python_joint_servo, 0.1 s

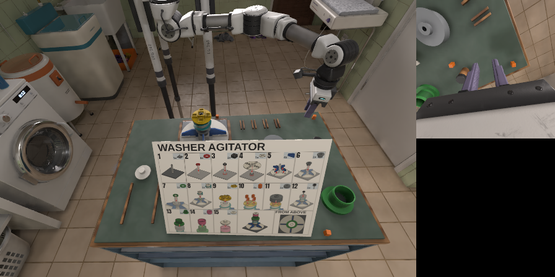R joints -82 94 91 56 84 94 134, 627 529 116, -2 -5 -100, -95 31 0, 28. Torso joints 680. Base. Camera 1147 185 627, -62 -5 -78, 0 100 -7
arm.servo_j([-1.437, 1.643, 1.583, 0.983, 1.468, 1.637, 2.334])
arm.gripper.move(0.028)
torso.move(0.680)
base.move(0.000, 0.000, 0.000)

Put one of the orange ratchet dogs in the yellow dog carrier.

arm.servo_j([-1.448, 1.618, 1.604, 0.875, 1.502, 1.598, 2.492])
